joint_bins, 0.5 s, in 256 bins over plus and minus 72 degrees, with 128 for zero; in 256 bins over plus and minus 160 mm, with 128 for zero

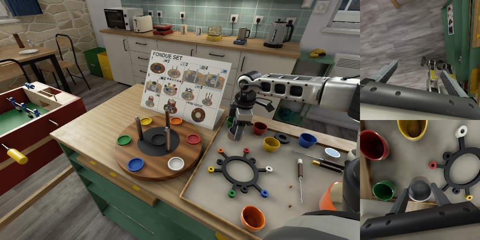R joints 65 79 -78 83 -93 76 135, 401 -515 69, 0 0 -100, -75 67 0, 57. L joints 117 78 -94 121 -73 106 -135, 330 329 287, 0 0 -100, 0 -100 0, 110. Torso joints 439. Base. Head -34 37. Camera 111 -49 506, 66 -45 -61, -56 -83 0

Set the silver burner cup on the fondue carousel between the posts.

145 105 129 130 124 148 130 108 128 128 128 128 128 128 128 255 128 128 128 128 128 128
